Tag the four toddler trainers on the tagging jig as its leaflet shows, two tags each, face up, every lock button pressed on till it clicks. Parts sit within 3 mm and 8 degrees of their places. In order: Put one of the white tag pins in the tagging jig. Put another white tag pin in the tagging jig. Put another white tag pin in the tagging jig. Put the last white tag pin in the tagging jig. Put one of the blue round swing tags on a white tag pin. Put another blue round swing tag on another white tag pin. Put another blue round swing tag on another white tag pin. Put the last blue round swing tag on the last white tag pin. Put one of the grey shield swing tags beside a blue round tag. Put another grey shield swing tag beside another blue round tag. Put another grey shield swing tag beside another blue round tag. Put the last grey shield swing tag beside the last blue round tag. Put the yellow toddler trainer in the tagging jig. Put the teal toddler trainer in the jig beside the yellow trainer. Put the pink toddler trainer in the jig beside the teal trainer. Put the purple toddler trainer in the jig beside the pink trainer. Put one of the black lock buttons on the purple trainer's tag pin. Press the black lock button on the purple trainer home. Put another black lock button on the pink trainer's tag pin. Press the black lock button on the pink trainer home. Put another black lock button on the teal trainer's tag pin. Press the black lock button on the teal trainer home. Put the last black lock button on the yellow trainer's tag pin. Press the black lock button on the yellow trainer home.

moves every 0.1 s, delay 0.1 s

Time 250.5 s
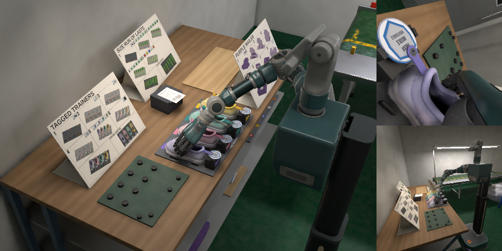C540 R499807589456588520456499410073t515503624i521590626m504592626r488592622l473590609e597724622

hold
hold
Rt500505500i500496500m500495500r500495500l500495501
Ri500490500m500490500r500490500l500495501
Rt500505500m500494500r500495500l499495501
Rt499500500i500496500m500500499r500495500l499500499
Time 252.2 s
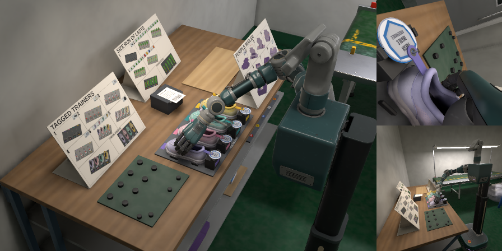C540 R499807589456588520456499410063t515507624i521583625m504585625r487584622l472582609e597724622

R501499500500499500500t500505500i500498500m500497500l500498500
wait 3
Rt500502500i500499500m500499500
Rt500499500i500501500m500501500
Rr500501500l500501500
Rt500498500i500502500m500502500r500502500l500503500
Rt500497500i500503500m500503500r500503500l500504500
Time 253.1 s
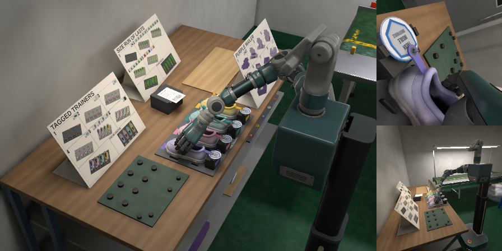C540 R499807590456588520457499410064t516506624i521584625m504586625r487586622l472582609e597725622

Rt500497500i500503500m500503500r500504500l500504500
Rt500495500i500507500m500504500r500506500l500509500
Rt500497500l501508499
Ri500504500
Rm500501500
Rt499501500l500501500
hold
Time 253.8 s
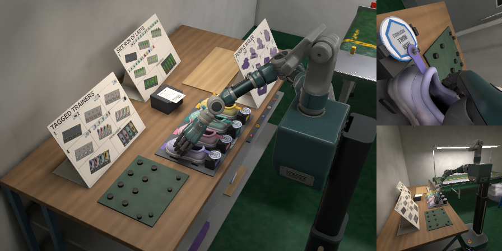C540 R499807590456588520457499410075t515502624i521592625m504591625r487592622l473592608e597725622

Rl499501500
hold
hold
R501487498
R501474498
R501465498
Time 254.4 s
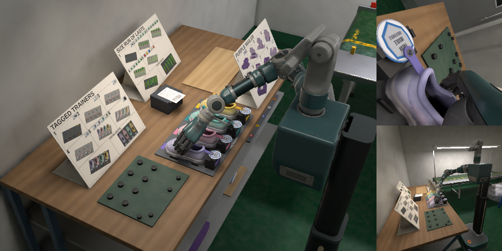C540 R499804590456588520457499410074t515502624i521592625m504591625r487592622l472593608e598724622

R500464498
R500467498e505484503
R500475498
R500486498
hold
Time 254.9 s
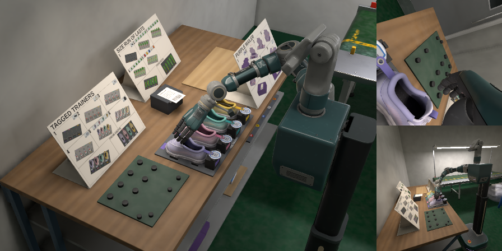C540 R499788590456588520457499410074t515502624i521592625m504591625r487592622l472593608e601716624

hold
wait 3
Rt500498500i499502500m500495499r500499500
Rt501494500i498507500m500477491r500484497l501493502
Rt500489500i496511500m501457470r501461482l504469499
Rt500488499i495511499m502460455r502452459l507447479
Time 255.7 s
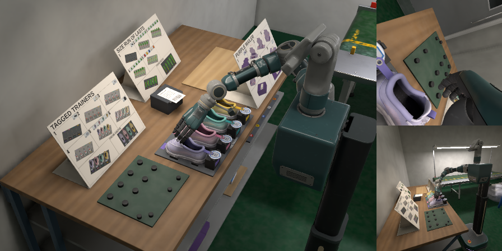C540 R499788590456588520457499410073t515499624i519597625m504576620r487582620l473588609e601716624

R501499499r502468453l506455455
Rt500496499r501487467l502478457
Rm500498493l500498475
Ri500501500m500500495r501499496l500501492
Rr501500498
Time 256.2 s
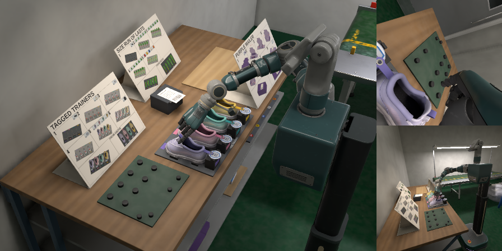C540 R499788590456588520457499410071t515488623i515605624m506543577r489540571l478538564e602716624

R499499495t500502501i500493502r500500496l501501496
R492499483499502498500t500508502i500488502
R484499469497503496500t500512501i500488501
R478500458496504494500t500513501i500494499r500500499
R475500453496505494500e456498492
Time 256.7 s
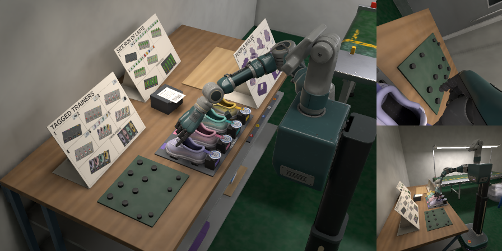C540 R495788582460590518455498411056t514496624i515591627m506543574r490540566l479539559e596716623

R475499451496505494500i500495491e454498489
R475499451496505493500t500501498i500490484
R476500451495505493500t501505493i501489483
R475500451495505494500t500509486i501491489
R475499451495505494500t501511483i502490496e457506476
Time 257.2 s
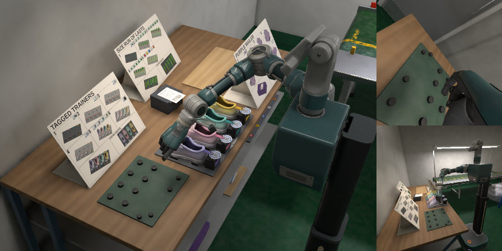C540 R482788556474595514446498416038t516507622i516578609m506543574r490540566l479539559e572716616

R475499451496505493500t501509487i501494499e457503473
R475499451496505493500t501511494i500495500e459505470
R476500451495504494500i500499500e462506468
R476502452495504495500t500507498i502491497m500500499r500500499l500500499e465508466
R475503452496504495500t500498500i500499500m500501500r500501500l500500501e466509462
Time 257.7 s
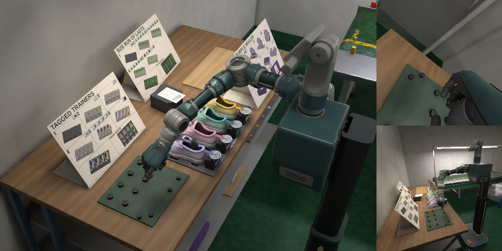C540 R469789531487599508439498421019t517523607i517570607m506543574r490540566l479539559e550719601

R475508453496505494500t501500500m500500501r500501500l500500501e468511459
R476513454496505493500t500503499i500498500m501500500l500501500e472515456
R480522460496505494500t501516495i502486494m500500497r500500497l500501498e478518458
R484528468497504496500t500501500i500500501m500500499r500499500l501500500
R490531481498502498500i499506502m500500501l500500501
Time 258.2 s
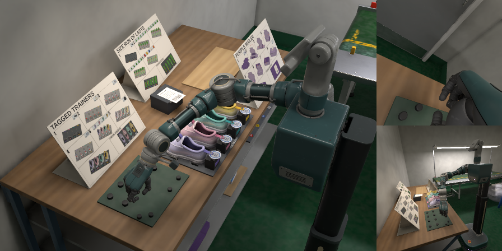C540 R457796508499600501433500426005t517531604i519559604m506544572r490541565l478540558e535725580

R496528490m500500502
R500517497t500497501
R501506499
R501500500
hold
hold
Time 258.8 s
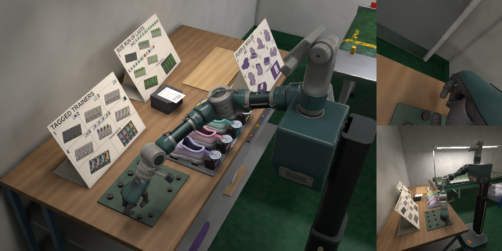C540 R456806504500600500432500427016t517525606i517569608m506544574r490540566l478539560e533733571

hold
R501499500
hold
R501500500
R501500500
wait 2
R501510502
R501521504
R501526505e507524492
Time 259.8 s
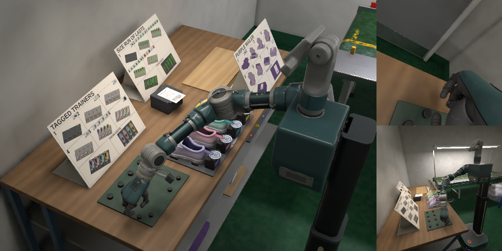C540 R456809505500600500432500427016t517525606i517569608m506544574r490540566l478539560e533734571

R501523504e508525491
R501520502e507522490
R501515500e505515491
R501509499e503509494
hold
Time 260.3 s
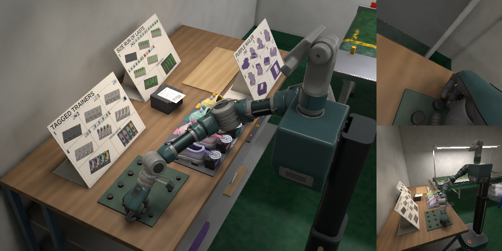C540 R456819507500600500432500427016t517525606i517569608m506544574r490540566l478539560e537745567

R501500500
hold
Rt500502500i500497500
Rt500505500i500495500
hold
Ri501495500
Ri501495500
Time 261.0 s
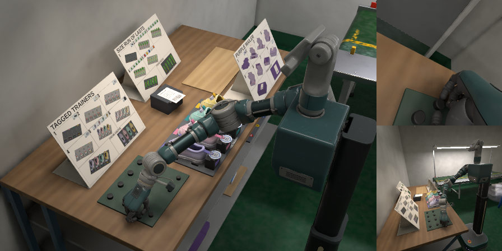C540 R456819507500600500432500427011t517529606i517566608m506544574r490540566l478539560e537745567

Rt500501500
Rt500502500i500495500
Rt500503500i500496500
Rt500500499i500499500
Rt500502499i500498499m500500497r500501498l501500498
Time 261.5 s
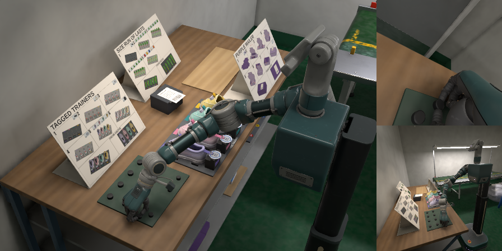C540 R456819507500600500432500427006t517531606i518560608m506544574r490540566l478539560e537745567

Rr500500497
Rt501504499i501496499m500500497l501500497
Rm500500497r500500497
Rm500500497r500500497l500500498
Rt500503499m500500497r500500497l500500498
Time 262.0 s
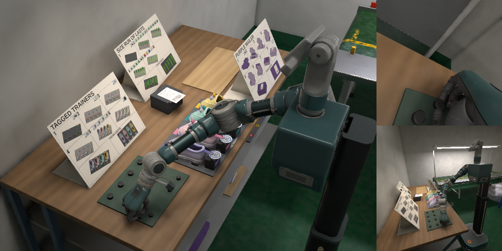C540 R456819507500600500432500427005t518532606i518560607m506544570r490540563l479540557e537745567

R501499499m500500497r500500497l500500498
R501495499
R501488499m500500497r500501498l500501498
R501475499500499500500
R502464500500498500500
